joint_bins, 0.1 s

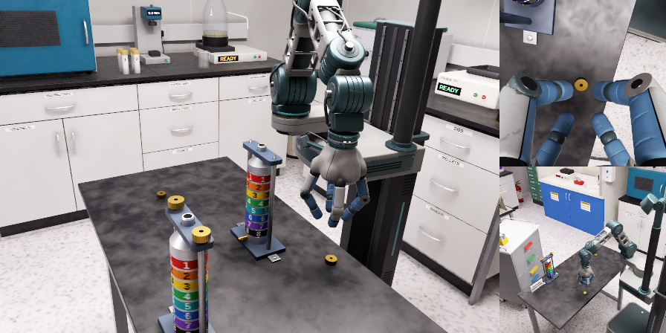R joints -1 -75 25 103 0 52 -76, 321 379 123, 0 -1 -100, -88 48 0, 38, tips 0 -29 157, 28 0 157, 0 29 157, -29 0 157. Torso joints 579. Base. Camera 801 999 573, -38 -83 -42, -92 40 4

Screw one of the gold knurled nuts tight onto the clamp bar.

126 130 132 126 127 127 122 64 128 128 128 128 128 128 128 128 128 128 128 128 128 128 128 128
